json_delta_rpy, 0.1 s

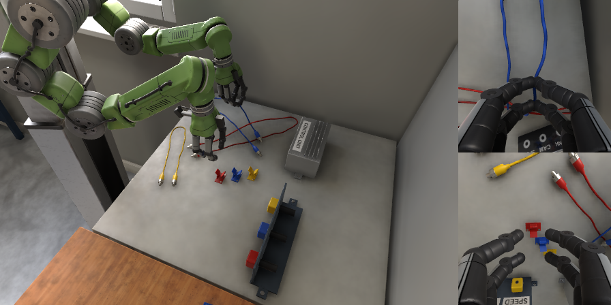R 384 -192 124, 12 1 -99, 36 93 5, 28, tips 18 -22 146, 18 22 146, -18 22 146, -18 -22 146. L 452 87 86, 26 -8 -96, 73 66 14, 0, tips 19 4 145, 18 -6 146, -18 -5 146, -18 5 146. Base. Camera 437 -804 773, 0 68 -73, 100 2 1

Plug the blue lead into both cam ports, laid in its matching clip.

{"left": {"position": {"x": -8.8, "y": 9.8, "z": 18.0}, "rotation": {"roll": -0.4, "pitch": -1.4, "yaw": 0.2}}}
